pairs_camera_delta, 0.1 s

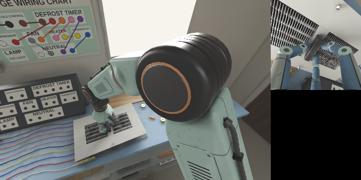R -150 182 620, -1 72 69, -92 26 -28, 29, tips 0 -23 147, 20 11 147, -20 12 147. Base. Camera 633, 0 -72 -69

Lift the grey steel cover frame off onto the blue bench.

position x=+0 y=+2 z=+0 rotation rx=+0.0 ry=+0.0 rz=+0.0 grip=-5 thumb thumb_x=+0 thumb_y=-2 thumb_z=+0 index index_x=-4 index_y=-3 index_z=+0 middle middle_x=+4 middle_y=-3 middle_z=+0 | base forward=+0 left=+0 turn_left=+0.0
